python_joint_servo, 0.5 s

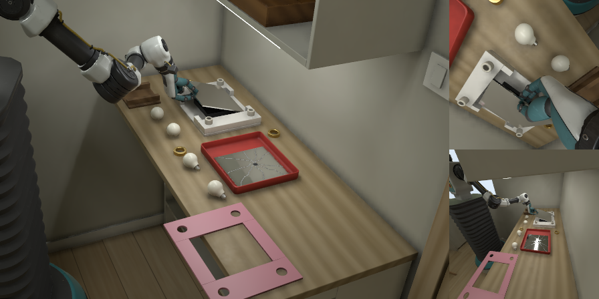R joints -1 43 81 17 -69 -112, 366 -651 90, 35 -84 -41, -15 38 -91, 0, tips 17 41 123, 24 55 125, 7 54 124, -10 43 56, -22 42 51. Torso joints 431. Base. Camera -1400 -518 1033, 83 -12 -55, -10 -99 6
arm.servo_j([-0.019, 0.757, 1.411, 0.294, -1.206, -1.954])
arm.gripper.move(0.000)
arm.move_thumb(0.017, 0.041, 0.123)
arm.move_index(0.024, 0.055, 0.125)
arm.move_middle(0.007, 0.054, 0.124)
arm.move_ring(-0.010, 0.043, 0.056)
arm.move_little(-0.022, 0.042, 0.051)
torso.move(0.431)
base.move(0.000, 0.000, 0.000)

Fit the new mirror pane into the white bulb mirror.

arm.servo_j([0.033, 0.739, 1.311, 0.352, -1.183, -2.031])
arm.move_thumb(0.020, 0.067, 0.110)
arm.move_index(0.022, 0.043, 0.120)
arm.move_middle(0.006, 0.047, 0.120)
arm.move_ring(-0.010, 0.042, 0.056)
arm.move_little(-0.021, 0.041, 0.051)
